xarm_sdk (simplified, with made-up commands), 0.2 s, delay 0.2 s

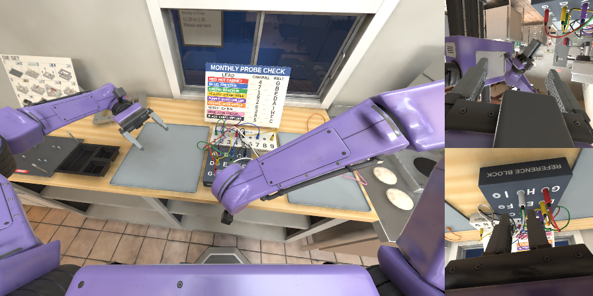R 364 -32 150, 57 -4 -82, 3 100 -2, 27. L 476 237 217, -56 -74 -36, 76 -64 13, 94. Base. Head 0 52. Camera 125 2 595, 62 0 -78, 0 -100 0
right.set_servo_cartesian([363.9, -31.9, 150.2, -178.4, 35.1, 179.1])
right.set_gripper_position(242)
left.set_servo_cartesian([476.2, 236.9, 217.4, 160.3, 67.5, 31.8])
left.set_gripper_position(850)
base.move(0.0, 0.0, 0.0)
head.move(-0.1, 51.5)

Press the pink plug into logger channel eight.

right.set_servo_cartesian([361.5, -96.6, 199.7, -178.8, 18.1, 196.2])
left.set_servo_cartesian([476.8, 235.2, 217.2, 160.5, 67.4, 32.0])
head.move(-0.1, 51.4)
